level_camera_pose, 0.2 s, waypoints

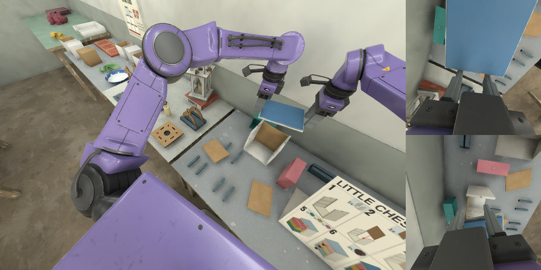R 402 384 342, 1 100 0, -44 1 -90, 44. L 232 383 426, -1 100 2, -44 1 -90, 45. Base. Camera 688, 0 81 58, 100 0 0
R600596336501600500456501410044 L558596356499600502456501410045 B500500500

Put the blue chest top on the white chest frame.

R599596336500600501456501410044 L559596356500600501456501410044 B497500491
